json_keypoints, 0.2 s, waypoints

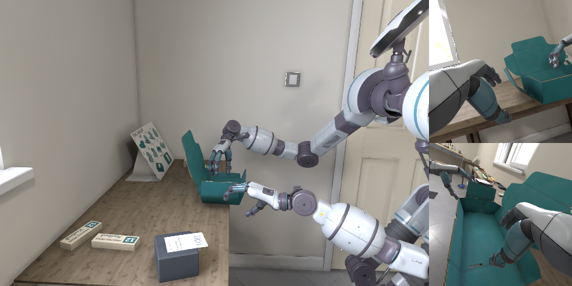R 710 -348 855, 1 31 -95, 63 74 24, 90, tips 22 3 153, 30 113 154, 6 113 154. L 662 -15 838, 61 -43 -66, -73 2 -69, 90, tips 21 -3 153, 30 -113 154, 6 -113 155. Base. Camera 794 1027 1333, -3 -97 -24, -100 3 1
{"right": {"points": [708.4, -384.3, 969.1, 675.3, -388.3, 841.4, 744.3, -307.0, 868.3], "thumb": [21.8, 3.0, 153.4], "index": [29.9, 113.3, 154.5], "middle": [5.7, 113.3, 154.3]}, "left": {"points": [588.2, 36.7, 917.3, 621.8, -14.6, 800.5, 701.6, -16.4, 875.6], "thumb": [21.0, -3.1, 153.1], "index": [29.7, -113.2, 154.3], "middle": [6.2, -113.1, 154.7]}, "base": [0.0, 0.0, 0.000]}

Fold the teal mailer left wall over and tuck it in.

{"right": {"points": [707.6, -411.3, 972.3, 664.9, -391.1, 849.1, 750.7, -329.2, 878.4], "thumb": [21.8, 2.8, 152.8], "index": [29.9, 112.8, 154.2], "middle": [5.7, 113.5, 154.3]}, "left": {"points": [587.8, 36.6, 916.8, 621.5, -14.6, 799.9, 701.2, -16.3, 875.0], "thumb": [21.2, -2.3, 152.6], "index": [29.7, -113.2, 154.2], "middle": [6.1, -113.3, 154.7]}, "base": [-0.1, 0.1, 0.000]}
